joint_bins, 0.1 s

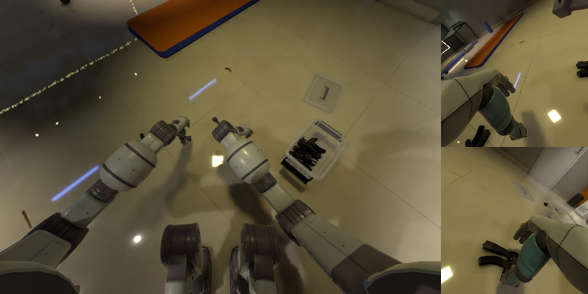R joints 56 9 -37 90 -25 -96 97, 700 -108 101, 0 0 -100, 45 -89 0, 90, tips 21 2 153, 30 113 155, 6 113 155. L joints 51 36 -34 106 10 -58 40, 703 204 155, -1 -1 -100, -100 6 1, 91, tips 22 -2 153, 29 -113 155, 6 -113 155. Torso joints 16. Base. Head 0 69. Camera 322 0 918, 36 0 -93, 0 -100 0

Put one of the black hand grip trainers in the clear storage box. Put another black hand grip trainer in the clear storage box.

128 128 128 128 128 128 128 194 128 128 128 128 128 128 128 128 128 126 132 132 125 128 131 134 195 128 128 128 128 128 128 128 128 128 127 128 128 128 128 128
